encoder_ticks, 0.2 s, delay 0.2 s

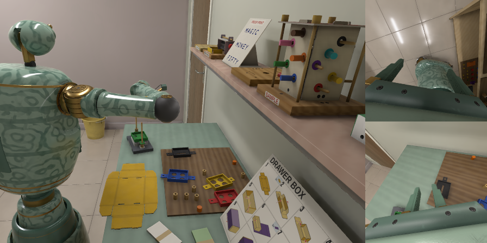R joints 111 83 -105 138 74 -99 -62, 461 -399 1017, 63 -33 -71, -47 -88 -1, 30. L joints 7 -3 -9 111 52 -142 63, 371 178 725, 0 0 -100, 0 -100 0, 110. Torso joints 297. Base. Camera -586 -897 1482, 85 34 -40, 38 -92 4
3306,2995,855,3619,2887,922,1343,30,2126,2011,1943,3315,2635,435,2767,110,297,0,0,2048

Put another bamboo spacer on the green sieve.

3262,3168,848,3586,2782,1057,1201,31,2126,2008,1944,3319,2636,428,2769,110,295,0,0,2048
